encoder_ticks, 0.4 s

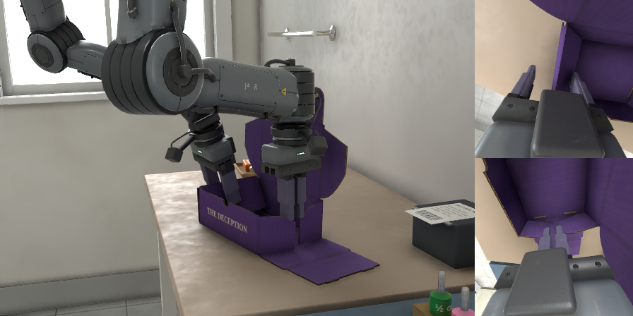R joints -15 5 -8 101 -35 -85 -39, 318 -179 872, 0 0 -100, 99 -12 0, 12. L joints 17 23 -69 92 -25 -71 82, 347 45 858, 30 2 -96, -18 -98 -8, 71. Torso joints 631. Base. Camera -390 -854 1182, 64 74 -21, 75 -66 -3
1881,2107,1957,3198,1650,1081,1602,12,2246,2308,1264,3100,1769,1242,2982,71,631,0,0,2048

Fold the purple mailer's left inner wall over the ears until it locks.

1880,2115,1947,3189,1655,1095,1608,12,2225,2295,1323,3115,1688,1186,2950,70,631,0,0,2048
